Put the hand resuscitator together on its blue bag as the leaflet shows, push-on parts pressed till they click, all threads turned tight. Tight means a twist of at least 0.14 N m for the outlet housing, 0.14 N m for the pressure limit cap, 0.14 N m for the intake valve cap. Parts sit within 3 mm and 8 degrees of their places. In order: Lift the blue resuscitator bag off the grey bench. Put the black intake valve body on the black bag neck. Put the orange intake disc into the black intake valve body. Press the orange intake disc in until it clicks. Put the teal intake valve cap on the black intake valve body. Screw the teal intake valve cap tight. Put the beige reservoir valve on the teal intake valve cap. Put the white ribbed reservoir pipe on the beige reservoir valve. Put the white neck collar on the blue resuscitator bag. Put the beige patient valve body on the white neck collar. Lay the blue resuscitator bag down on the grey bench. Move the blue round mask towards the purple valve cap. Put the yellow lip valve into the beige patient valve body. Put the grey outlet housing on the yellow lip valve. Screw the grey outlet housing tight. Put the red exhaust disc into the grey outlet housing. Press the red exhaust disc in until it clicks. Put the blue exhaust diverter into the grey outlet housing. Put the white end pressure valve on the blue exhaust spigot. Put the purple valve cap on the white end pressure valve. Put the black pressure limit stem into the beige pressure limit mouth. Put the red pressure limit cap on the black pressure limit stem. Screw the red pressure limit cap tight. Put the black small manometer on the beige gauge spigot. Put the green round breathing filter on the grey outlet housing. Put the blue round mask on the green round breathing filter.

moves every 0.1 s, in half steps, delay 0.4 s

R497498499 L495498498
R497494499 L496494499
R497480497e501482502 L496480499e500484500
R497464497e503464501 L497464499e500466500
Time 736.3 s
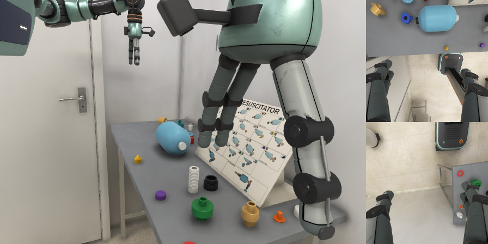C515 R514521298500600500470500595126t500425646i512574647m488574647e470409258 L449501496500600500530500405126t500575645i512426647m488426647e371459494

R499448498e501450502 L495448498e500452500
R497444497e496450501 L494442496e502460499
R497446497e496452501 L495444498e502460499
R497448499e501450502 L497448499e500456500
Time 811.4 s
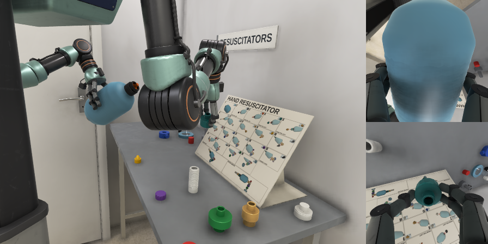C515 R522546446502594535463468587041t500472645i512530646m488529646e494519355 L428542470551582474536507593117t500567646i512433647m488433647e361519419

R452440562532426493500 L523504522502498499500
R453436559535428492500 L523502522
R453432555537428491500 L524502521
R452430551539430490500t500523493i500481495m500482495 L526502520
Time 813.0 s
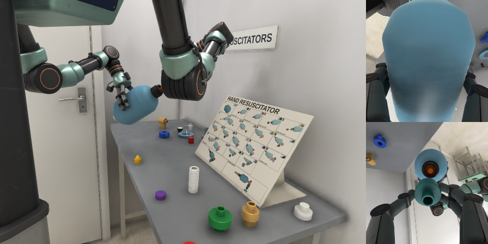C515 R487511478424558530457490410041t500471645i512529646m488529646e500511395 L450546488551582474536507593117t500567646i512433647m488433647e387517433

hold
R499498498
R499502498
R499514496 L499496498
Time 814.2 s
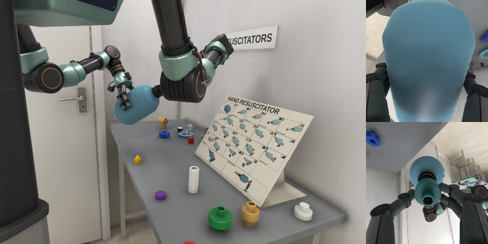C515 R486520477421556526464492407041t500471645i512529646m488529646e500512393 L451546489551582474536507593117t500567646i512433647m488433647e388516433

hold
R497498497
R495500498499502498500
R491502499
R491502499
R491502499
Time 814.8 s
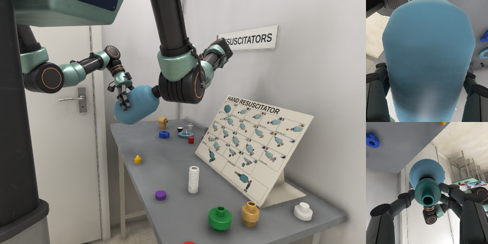C515 R486522477421556526464492407041t500471645i512529646m488529646e499513392 L451546489551582474536507593117t500567646i512433647m488433647e388516433

R491502499
R492504501
R490504501
R489504500
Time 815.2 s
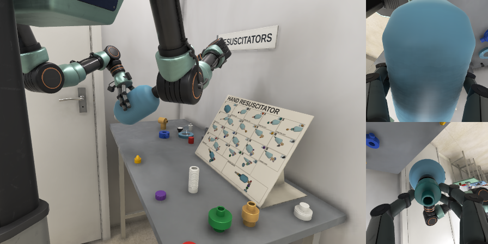C515 R484523477422557527463492408041t500471645i512529646m488529646e498513392 L451546489551582474536507593117t500567646i512433647m488433647e388516433

R491504499
R501498497 L499496498
hold
R501496497
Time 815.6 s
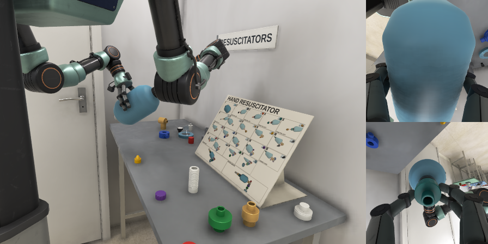C515 R483524477422557527463492408041t500471645i512529646m488529646e496513392 L450546489551582474536507593117t500567646i512433647m488433647e388516433

hold
hold
hold
R495500498463526511500t500523493i500482496m500482495
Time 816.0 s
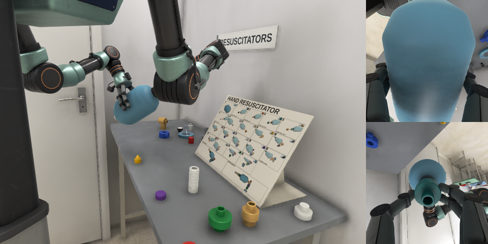C515 R483524477422557527463492408041t500471645i512529646m488529646e496513392 L450546489551582474536507593117t500567646i512433647m488433647e387516433

R492504496426554524500
R492504496408570533500
R494502496406572533500
R497502497408572533500
R497502497406572533500t500521494i500484496m500484496
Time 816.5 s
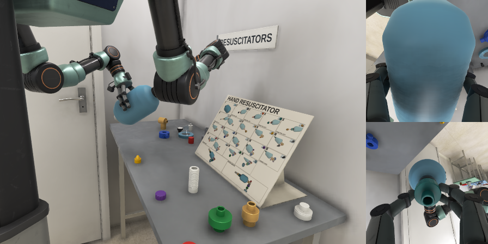C515 R483524477422557527458484411041t500471645i512529646m488529646e496513393 L450546489551582474536507593117t500567646i512433647m488433647e387516433

R497502497404574534500
R497502497404572534500
R495502498406570533500t500520494
R494500496408570533500i500485496m500485496
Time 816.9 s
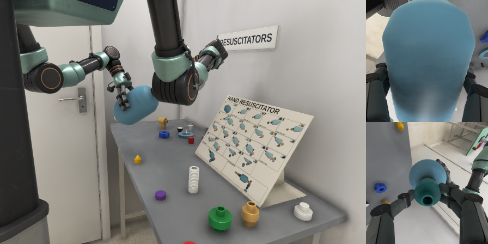C515 R482524477423558527436430468041t500471645i512529646m488528646e495513392 L450546489551582474536507593117t500567646i512433647m488433647e387516433

R494500496407572531500
R494500496405572531500
R494500496406570533500
R494500496408570533500t500521493i500484496m500484496
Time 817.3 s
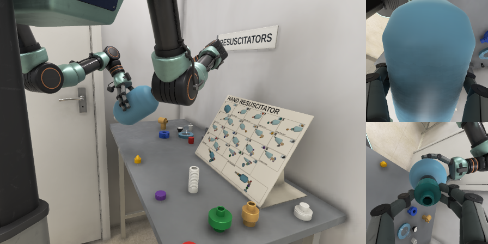C515 R482524477423558527459423549041t500471645i512529646m488528646e495513392 L450546489551582474536507593117t500567646i512433647m488433647e387516433

R495500498408570533500
R495500498406572533500
R495500498404572534500
R495498498406572533500
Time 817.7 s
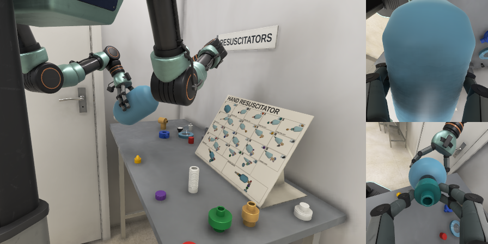C515 R482524477424559527511471595041t500471645i512529646m488529646e494513392 L450546489551582474536507593117t500567646i512433647m488433647e387516433

R495498498408572533500t500522493i500482496m500482495
R496498499406572533500
R496500499406572533500
R496500499404572534500
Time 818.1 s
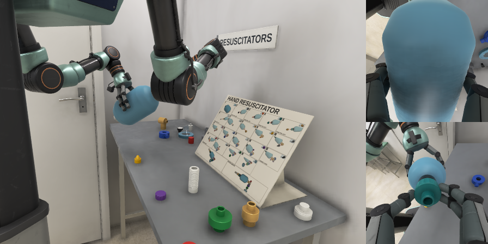C515 R482524477424560525555538575041t500471645i512529646m488529646e494513393 L450546489551582474536507593117t500567646i512433647m488433647e387516433

R496500499404574534500
R496500499405572531500
R495502498407570531500t500521493i500483495m500483495
R495500498409568532500
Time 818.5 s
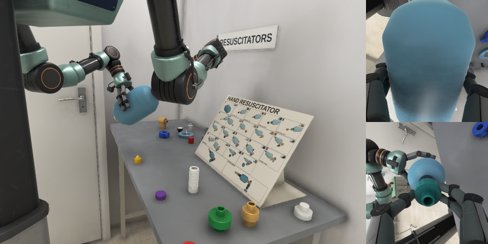C515 R482524477423559525561579504041t500471645i512529646m488529646e495513393 L450546489551582474536507593117t500567646i512433647m488433647e387516433

R497502497434550523500
R497502499460530514500
R497500497481514507500
R495500498
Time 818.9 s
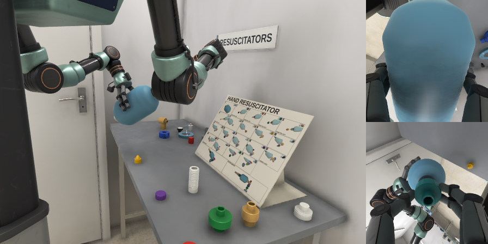C515 R482524477423558525526565429041t500471645i512529646m488529646e495513393 L450546489551582474536507593117t500567646i512433647m488433647e387517433

hold
hold
R499498496t500517495i500486497m500486497
R502496495t500506499i500495499m500495499
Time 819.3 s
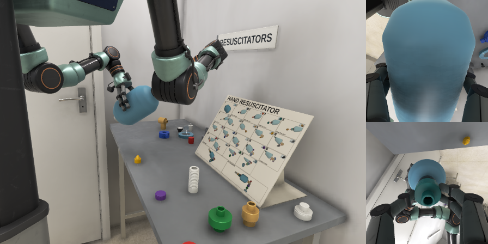C515 R482524477422557526498539408041t500471645i512529646m488529646e495513393 L450546489551582474536507593117t500567646i512433647m488433647e387517433

R502496495t500499500i500501500m500501500
Rt500498500i500502500m500502500
Rt500498500i500503500m500503500
R499498498505496496500t500497500i500504500m500504500
R499498498533476486500t500492500i500507500m500507500
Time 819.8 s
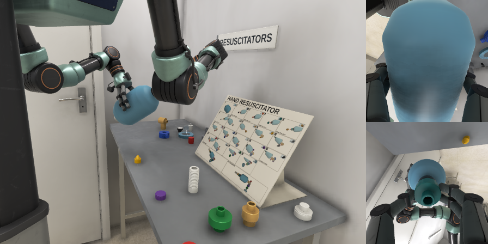C515 R482524477422557526498539408042t500470645i512529646m488529646e495513393 L450546489551582474537507593117t500567646i512433647m488433647e387516433

R497496497566452477500
R497498497583438471500t500496500
R499498496585436470500
R499498496587434469500
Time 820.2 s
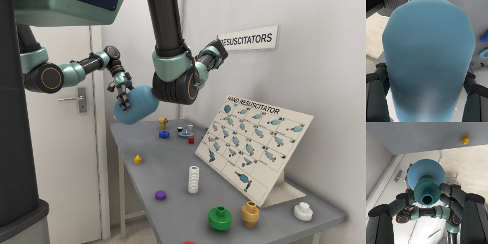C515 R482524477422558526499539408048t500467645i512532646m488532646e495513393 L450546489551582474536507593117t500567646i512433647m488433647e388516433

R499498496585436470500
R499498498585436470500
R499498498587436469500
R499498496587434469500
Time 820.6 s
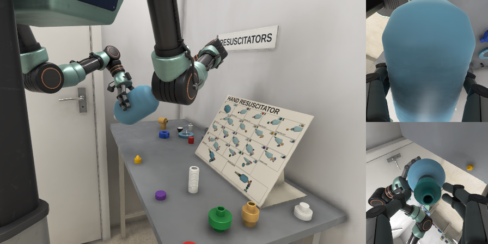C515 R482524477423558526539575446060t500461645i512538646m488537646e495513393 L450546489551582474536507593117t500567646i512433647m488433647e388516433

R499498496585436470500
R499498496587434469500
R499500496585434470500
R499500496585434470500
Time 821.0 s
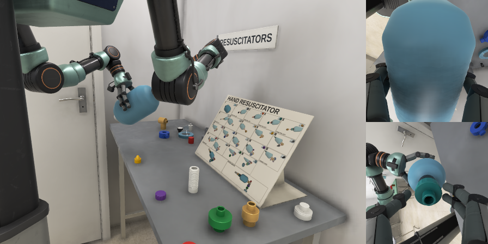C515 R482524477423558526563575519060t500461645i512538646m488537646e495513393 L450546489551582474536507593117t500567646i512433647m488433647e388516433

R499500498587434469500
R499498498586436472500
R501498497585436470500
R501498496585434470500
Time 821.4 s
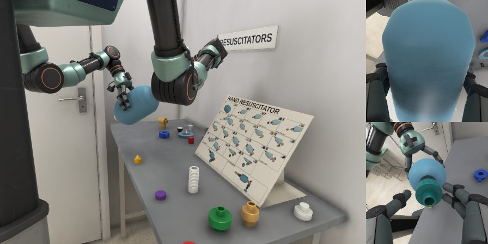C515 R482524477423559526551532580060t500461645i512538646m488537646e495513392 L450546489551582474536507593117t500567646i512433647m488433647e388516433

R501500497587434469500
R499500498587434469500
R499498498585436470500
R499498498587434469500
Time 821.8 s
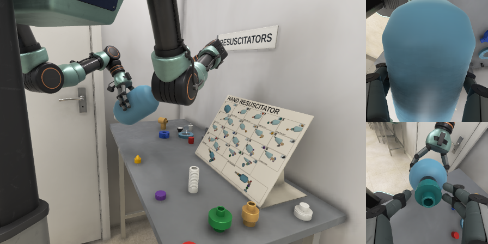C515 R482524477423558526509469595060t500461645i512538646m488537646e495513392 L450546489551582474536507593117t500567646i512433647m488433647e388516433

R499498498581438471500
R499498498551460482500
R499498498521484493500
hold
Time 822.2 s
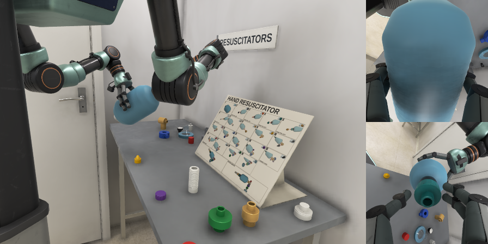C515 R482524477423558526462425554060t500461645i512538646m488537646e495513392 L450546489551582474536507593117t500567646i512433647m488433647e388516433

hold
hold
hold
hold
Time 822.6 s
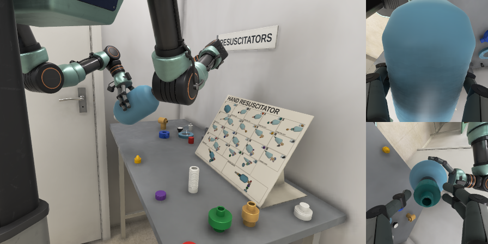C515 R482524477423558526442419509060t500461645i512538646m488537646e495513392 L450546489551582474536507593117t500567646i512433647m488433647e388516433

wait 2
Rt500508500i500492500m500492500
Rt500505500i500497500m500497500
Rt500519496i500486498m500486498
Rt500505500i500495500m500496500
Rt500499501i500496501m500501501
Rt500512498i500492499m500491499
Rt500530489i500479494m500478494
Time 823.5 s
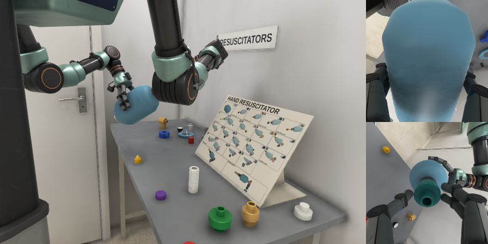C515 R482524477423558526442419509051t500466645i512534647m488533646e495513392 L450546489551582474536507593117t500567646i512433647m488433647e388516433

Rt500543478i500468488m500467488
Rt500539480i500470488m500469488
Rt500536482i500470489m500469489
Rt500533485i500472490m500471490
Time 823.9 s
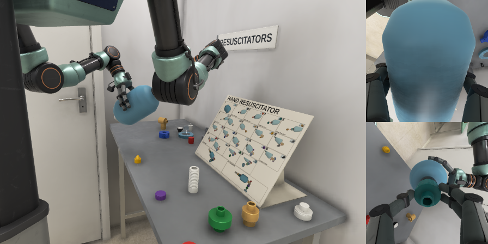C515 R483524477423558526442419509044t500469645i512529647m488531646e495513392 L450546489551582474536507593117t500567646i512433647m488433647e388516433

Rt500532486i500473491m500472491
Rt500531487i500474492m500473492
R499498496481514507500
R499498496447542519500t500530488i500475492m500474492
R499498496418562527500
R499498496405572531500
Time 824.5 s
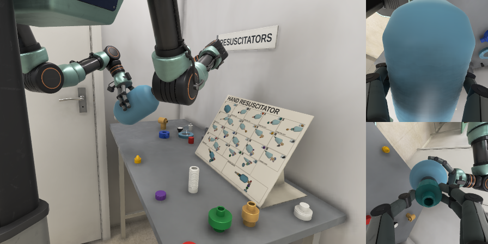C515 R482524477423558526442419509040t500473644i512529646m488530646e495513392 L450546489551582474536507593117t500567646i512433647m488433647e387516433

R499498496406570533500
R499498496408570533500
R499498496406572533500t500529489i500476493m500475493
R497498497407572531500
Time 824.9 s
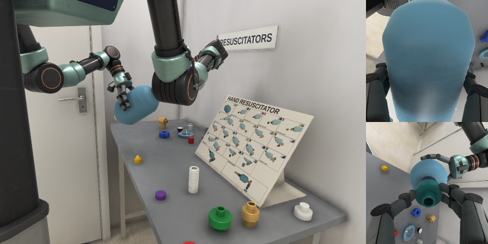C515 R482524477423558526463426556040t500472645i512529646m488530646e495513392 L450546489551582474536507593117t500567646i512433647m488433647e388516433

R497498499407570531500
R497496499404572534500
R499496498406572533500
R499498498408572533500t500527489i500477493m500476493
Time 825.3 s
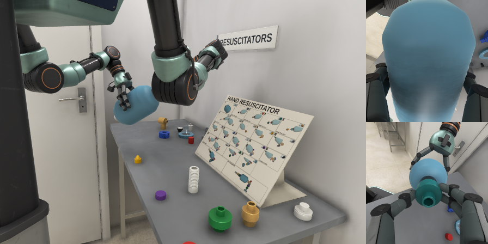C515 R482525477423558526515476596040t500472645i512529646m488531646e495513392 L450546489551582474536507593117t500567646i512433647m488433647e388516433

R499498498406572533500
R499498498406572533500t500527490
R499498498413566529500
R499498496426556524500
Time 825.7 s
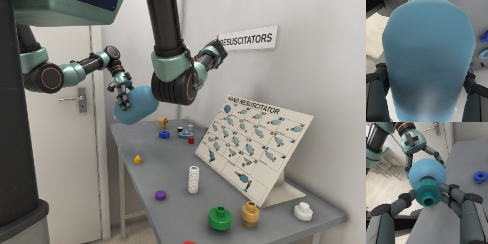C515 R482524477423558526557544570040t500472645i512529647m488531647e495513392 L450546489551582474536507593117t500567646i512433647m488433647e388516433

R499498496439546519500
R499500496450538515500
R499500496460530512500
R499500496467524509500
